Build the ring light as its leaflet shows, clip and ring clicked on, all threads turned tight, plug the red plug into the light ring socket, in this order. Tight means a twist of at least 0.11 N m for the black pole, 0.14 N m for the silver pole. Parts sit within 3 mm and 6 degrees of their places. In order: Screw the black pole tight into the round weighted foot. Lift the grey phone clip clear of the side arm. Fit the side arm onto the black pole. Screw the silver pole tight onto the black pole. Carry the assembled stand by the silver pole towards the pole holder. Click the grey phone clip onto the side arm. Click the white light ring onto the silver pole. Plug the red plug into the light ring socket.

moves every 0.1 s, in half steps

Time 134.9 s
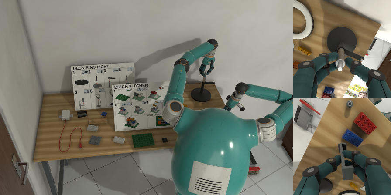C542 R638827582482598512431497428000t500492645i512508646m488508646e719776554 L612804656500600500590500545012t500514646i512484646m488486647e561754602

L500500500500500500500t500495498i500506499m500504499
Lt500486493i500514495m500511495
L500500500500510500500t500478487i500520491m500517491
L502502499500550500500t500479488i500518492m500516492
L501502497500590500500t500484492i500514494m500511495
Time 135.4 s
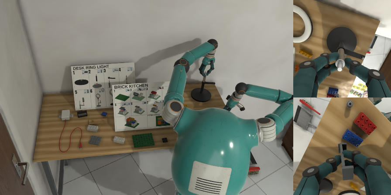C542 R638828582482598512431497428000t500492645i512508646m488508646e719776554 L612804656500600500596500529007t500511644i512486646m488489646e561754602

L499500498499606498500e496500501
L499500498499608498500t500484492i500515494m500512495
L499500498500610500500t500481490i500517493m500514494
L499500498500610500500t500479489i500519492m500516493
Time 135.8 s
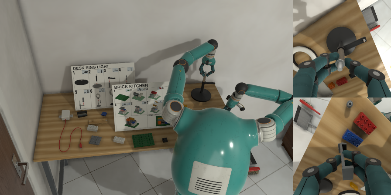C542 R638828582482598512431497428000t500492645i512508646m488508646e719776553 L612804655499600500587501450007t500511644i512486646m488488646e560755602

L499500498499608498500t500478487i500520491m500517492e494500502
L497500499499608498500
L498500501499608498500
L498500501500608500500
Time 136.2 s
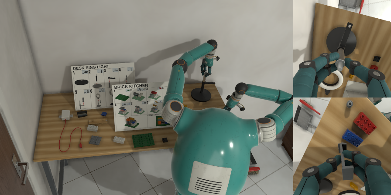C542 R638828582482598512431497428000t500492645i512508646m488508646e719776553 L611804655500600501523501403006t500511644i512486646m488489646e558756603

L498500501500608500500e501500502
L498500501498610501500
L501500502498610501500
L501500502500608500500
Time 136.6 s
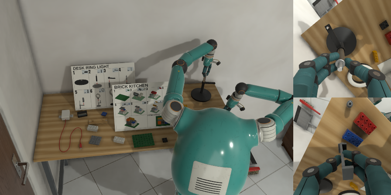C542 R638828582482598512431497428000t500492645i512508646m488508646e719776553 L610804655500600501452500412006t500511644i512486646m488489645e559756603

L498500501499608498500e499500503
L499500503497608499500
L501500502500610500500
L503500501500610500500
